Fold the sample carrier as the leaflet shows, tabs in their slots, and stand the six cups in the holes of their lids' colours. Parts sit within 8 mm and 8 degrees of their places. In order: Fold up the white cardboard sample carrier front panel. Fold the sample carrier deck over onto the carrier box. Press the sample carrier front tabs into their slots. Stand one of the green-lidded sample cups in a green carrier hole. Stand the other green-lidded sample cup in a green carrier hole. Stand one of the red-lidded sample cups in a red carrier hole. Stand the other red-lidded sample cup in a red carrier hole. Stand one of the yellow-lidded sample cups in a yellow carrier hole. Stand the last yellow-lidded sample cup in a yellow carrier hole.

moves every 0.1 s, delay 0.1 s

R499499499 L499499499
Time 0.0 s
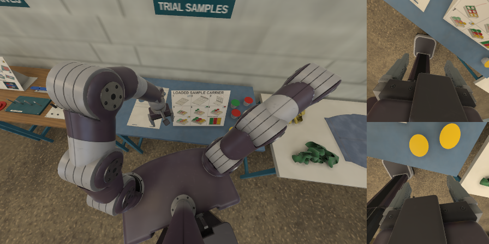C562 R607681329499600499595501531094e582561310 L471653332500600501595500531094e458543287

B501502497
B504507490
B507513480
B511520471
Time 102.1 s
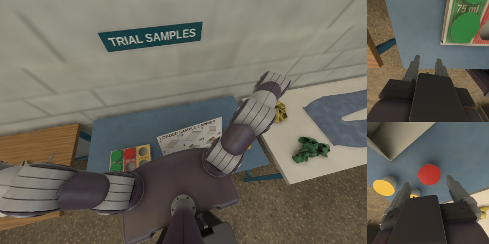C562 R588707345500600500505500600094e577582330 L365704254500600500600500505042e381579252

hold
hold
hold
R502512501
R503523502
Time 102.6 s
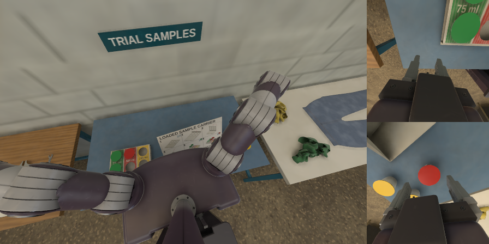C562 R588707345500600500505500600094e578584331 L365704254500600500600500505042e381579252

R503527502
R503525501
R502521500
R500517499
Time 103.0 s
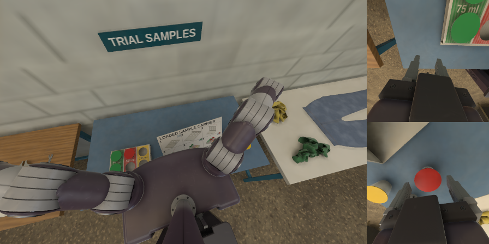C562 R589719345499600500505500600094e579594333 L365704254500600500600500505042e381579252

R500511499500500499500
R500506500
hold
hold
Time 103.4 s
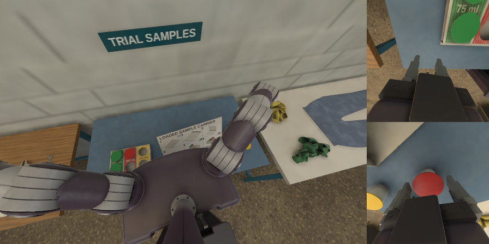C562 R589723346500600500505500600094e580598334 L365704254500600500600500505042e381579252

hold
R500499499500500500477
hold
hold
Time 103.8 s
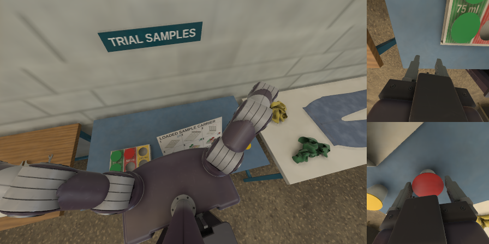C562 R589723346500600500505500600074e580598334 L365704254500600500600500505042e381579252

R501499499500500500495
hold
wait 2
R500487500
R499474501
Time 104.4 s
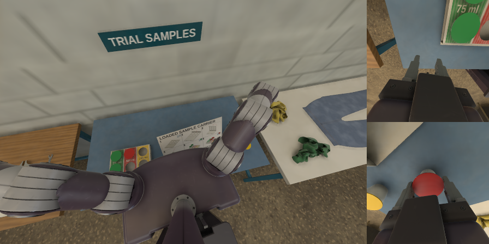C562 R589723345500600500505500600074e580598333 L365704254500600500600500505042e381579252

R498463504
R497458512
R493467528500502501500
R490481542500503501500
